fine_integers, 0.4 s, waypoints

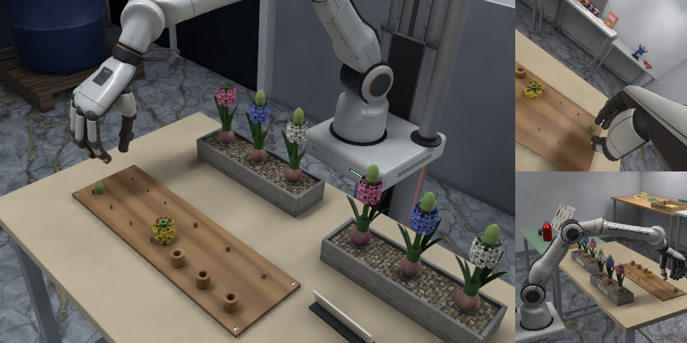R 781 -119 113, -2 0 -100, 100 8 -2, 26, tips 21 43 176, 30 90 178, 6 90 178, -18 91 173, -39 94 155. Base. Camera 1207 818 764, -55 -60 -58, -75 66 3
78123,-11914,11345,-21178,-23021,251,2641,2131,4268,17640,2975,9041,17816,592,9037,17793,-1781,9120,17276,-3931,9404,15506,0,0,0

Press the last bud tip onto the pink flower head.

81180,-13743,8400,-21310,-23090,129,2627,2138,4231,17637,2965,9045,17822,542,9127,17793,-1779,9125,17273,-3937,9352,15503,16,0,1
